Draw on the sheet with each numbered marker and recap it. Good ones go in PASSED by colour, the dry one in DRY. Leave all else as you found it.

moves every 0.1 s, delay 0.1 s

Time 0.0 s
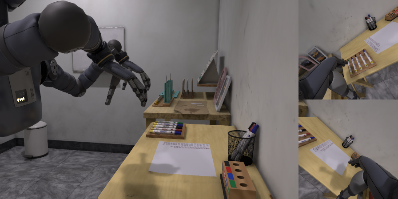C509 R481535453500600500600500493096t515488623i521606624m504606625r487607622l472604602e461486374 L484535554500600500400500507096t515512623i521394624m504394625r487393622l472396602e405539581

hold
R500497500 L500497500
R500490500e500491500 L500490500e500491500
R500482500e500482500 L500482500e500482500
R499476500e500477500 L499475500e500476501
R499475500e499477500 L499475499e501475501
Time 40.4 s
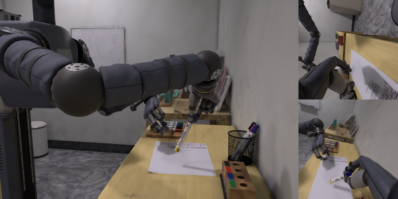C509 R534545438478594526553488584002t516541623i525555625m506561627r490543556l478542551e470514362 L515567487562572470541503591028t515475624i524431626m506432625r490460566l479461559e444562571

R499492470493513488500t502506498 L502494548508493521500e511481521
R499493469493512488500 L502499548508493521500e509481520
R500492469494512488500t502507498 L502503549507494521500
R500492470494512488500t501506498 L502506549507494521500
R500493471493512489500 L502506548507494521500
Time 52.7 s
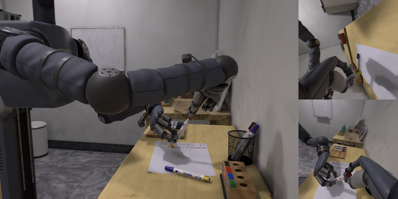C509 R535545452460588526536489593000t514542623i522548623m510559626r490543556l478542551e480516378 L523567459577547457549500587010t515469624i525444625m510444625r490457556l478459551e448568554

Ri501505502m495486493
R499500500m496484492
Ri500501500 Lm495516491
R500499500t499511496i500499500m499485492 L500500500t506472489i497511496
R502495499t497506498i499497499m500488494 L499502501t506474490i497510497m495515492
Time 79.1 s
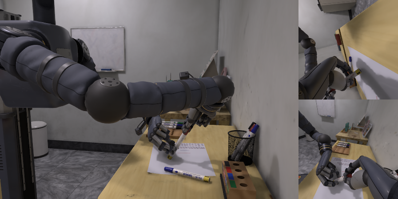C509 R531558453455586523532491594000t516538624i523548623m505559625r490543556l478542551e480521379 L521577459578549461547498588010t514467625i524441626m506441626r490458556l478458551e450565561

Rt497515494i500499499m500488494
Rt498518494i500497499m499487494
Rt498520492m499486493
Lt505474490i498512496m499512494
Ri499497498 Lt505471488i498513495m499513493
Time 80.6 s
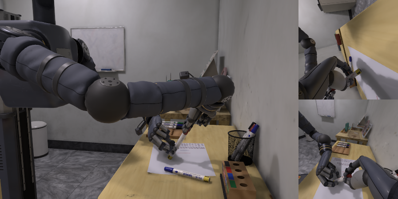C509 R531558453456586524532491594002t515537625i522549624m506559625r490543556l478542551e480521379 L521577459578549461546498588010t515466625i524441626m508441626r490457556l478458551e450565561

R505490497m500494498r500500501l501499501
R506487496t498506498r500499502l501499502
R506487496i500501500r500499502
R506487496t500505499l500499502
R505490497t502503499m500499499r500500502
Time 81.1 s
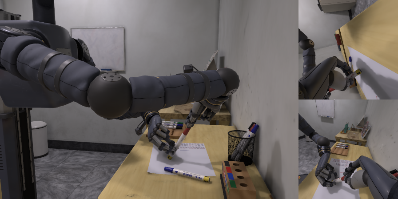C509 R534552451456586524532491594000t514541623i523552624m506555624r490542558l479541553e481519380 L521577459578549461547497588010t515466625i524441626m508441626r490457556l478458551e450565561

R503494498m500501501
Rt501500501i500499501m500499502r500498507l501499506
R500499500t500501501i500498501m500497501
Rt500502501m500496500 Lt506471488
Rt500504499i500497499m500498499r500500501l500500501
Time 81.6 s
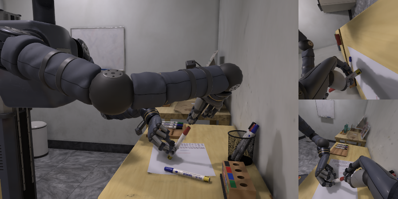C509 R535550451456586524532491594000t515541624i524552626m506553625r490540565l479539559e482517380 L521577459578549461547497588010t515466625i524441626m508441626r490457556l478458551e450565561

Rm500498499r500501499l500500499
R501500499501500499500t501499499i500502500m500503500
R503500498502501499500t500490500i501510500m500510500r500501500l501500500
R503501497502502499500t500484500i501512500m500515500r500500501l500500501
R503501497502502500500i500515500m500513500
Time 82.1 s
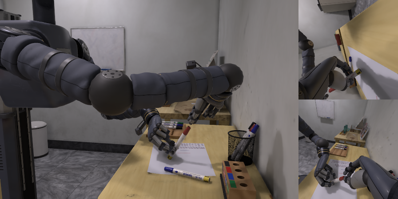C509 R536550450457586525533489594006t515537624i524556625m506559625r490541565l479539559e481518380 L521577459578549461547497588010t515466625i524441626m508441626r490457556l478458551e450565561

R502500498502501500500t500492500i499509500m500507500
Ri499505500
hold
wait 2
R498504501
R496508503499499500500
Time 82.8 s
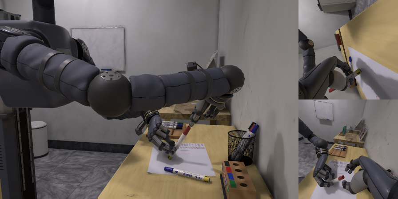C509 R537550450457586528534487593028t515526624i524568625m507568625r490541566l478539559e481518380 L521577459578549461547497588010t515466625i524441626m508441626r490457556l478458551e450565561

R494512505499499499500
R493514506e496504496
R492515505
R493513504t500504500i500496500m500496500
R495510503t500505500i500495500m500495500
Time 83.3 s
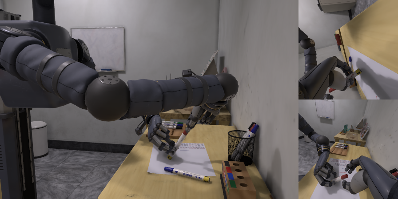C509 R534556452458587527533487594028t515526624i524568625m507568625r490541566l478539559e479521379 L521577459578549461547497588010t515466625i524441626m508441626r490457556l478458551e450565561

R497506502t500505500i500495500m500495500
R498503501t500504500i500495500m500495500
Rt500503500i500495500m500495500
Rt500504500i500494500m500495500
Rt500504500i500494500m500495500
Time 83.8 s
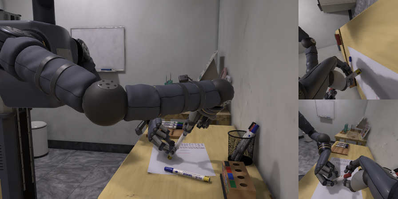C509 R532559453458587527533487594013t515532624i524561626m507561625r490541566l478539559e478523378 L521577459578549461547497588010t515466625i524441626m508441626r490457556l478458551e450565561

Rt500504500i500494500m500497500
Rt500502499i500498499
Rt501508497i499497498m499496498r500500499l500500499
Rt501514495i498495497m499493496r500500497l501500497
Rt501516495i498493498m499492496
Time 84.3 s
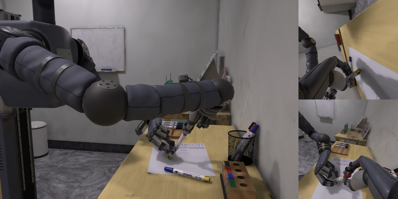C509 R532559453458587527533487594008t515534624i524556625m506558626r490541566l478539559e478523378 L521577459578549461547497588010t515466625i524441626m508441626r490457556l478458551e450565561

Rr500500497l501501497
Rt501509497i499496498m500494497r500500497
Ri499496498l500500498
Rr500500497l500500498 Lt505477492i498510497m498511495
R500501500t500508498i500497499m500495498l500500498 Lt502492498i499503499m499504499
Rr500501497l500501498 Lt500501500i500499500m500499500
